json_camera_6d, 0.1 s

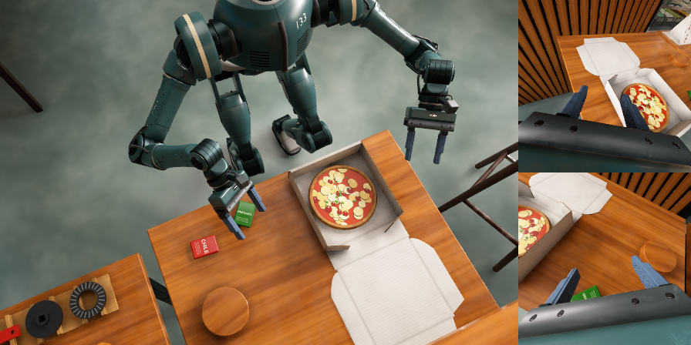R -22 122 1123, 49 79 38, -50 61 -62, 94. L 410 -38 1116, -11 97 20, -99 -12 8, 60. Base. Camera 1189, -3 -38 -92
{"right": {"position": [-0.022, 0.122, 1.123], "rotation": [0.713, -0.115, -0.691, -0.500, 0.609, -0.617], "gripper": 0.094}, "left": {"position": [0.410, -0.038, 1.116], "rotation": [-0.105, 0.194, -0.975, -0.989, -0.124, 0.082], "gripper": 0.060}, "base": [0.000, 0.000, 0.000]}

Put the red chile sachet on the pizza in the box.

{"right": {"position": [-0.064, 0.134, 1.129], "rotation": [0.585, 0.044, -0.810, -0.691, 0.550, -0.469], "gripper": 0.094}, "left": {"position": [0.410, -0.039, 1.116], "rotation": [-0.105, 0.194, -0.975, -0.989, -0.124, 0.082], "gripper": 0.060}, "base": [0.000, 0.000, 0.000]}
